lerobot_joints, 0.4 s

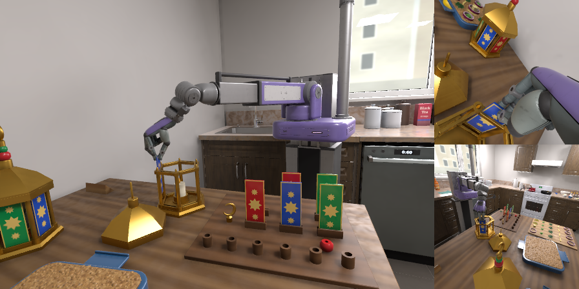R joints 13 92 171 -24 -61 40, 775 -218 1030, 1 -2 -100, 68 -73 2, 0, tips 15 41 121, 23 53 121, 6 53 122, -8 28 64, -17 31 56. Torso joints 711. Base. Camera 1231 412 1200, -76 -62 -19, -62 78 -6
{"j1.pos": 12.7, "j2.pos": 91.6, "j3.pos": 171.2, "j4.pos": -23.6, "j5.pos": -60.9, "j6.pos": 40.2, "grip.pos": 0, "thumb_x.pos": 14.9, "thumb_y.pos": 41.1, "thumb_z.pos": 121.1, "index_x.pos": 23.3, "index_y.pos": 53.1, "index_z.pos": 120.7, "middle_x.pos": 6.2, "middle_y.pos": 53.2, "middle_z.pos": 122.0, "ring_x.pos": -7.6, "ring_y.pos": 28.2, "ring_z.pos": 64.2, "little_x.pos": -16.7, "little_y.pos": 30.9, "little_z.pos": 56.5, "t1.pos": 710.6, "forward.pos": 0.0, "left.pos": 0.0, "turn_left.pos": 0.0}

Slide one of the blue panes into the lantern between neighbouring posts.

{"j1.pos": 12.8, "j2.pos": 90.4, "j3.pos": 170.8, "j4.pos": -23.6, "j5.pos": -59.6, "j6.pos": 40.7, "grip.pos": 0, "thumb_x.pos": 24.0, "thumb_y.pos": 87.1, "thumb_z.pos": 84.1, "index_x.pos": 16.9, "index_y.pos": 26.4, "index_z.pos": 105.8, "middle_x.pos": 3.3, "middle_y.pos": 26.3, "middle_z.pos": 102.0, "ring_x.pos": -7.8, "ring_y.pos": 28.3, "ring_z.pos": 63.0, "little_x.pos": -16.6, "little_y.pos": 31.0, "little_z.pos": 57.6, "t1.pos": 710.6, "forward.pos": 0.0, "left.pos": 0.1, "turn_left.pos": 0.0}
